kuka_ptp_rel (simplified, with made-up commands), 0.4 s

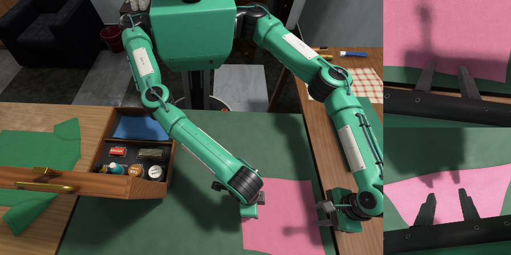R joints 85 -14 -85 28 -90 77 -39, 753 156 42, 5 24 -97, -99 16 -1, 39. L joints 85 30 -86 36 101 -89 -95, 790 364 41, -5 -26 -96, -99 17 1, 39. Torso joints 511. Base. Camera 908 -3 767, -56 -3 -83, 3 100 -6

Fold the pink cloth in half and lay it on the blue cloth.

R: PTP_REL {A1 -0.85, A2 0.60, A3 -0.28, A4 0.58, A5 -0.26, A6 -0.70, A7 -0.09}
L: PTP_REL {A1 -0.90, A2 -0.44, A3 0.24, A4 -0.42, A5 -0.24, A6 0.83, A7 0.30}
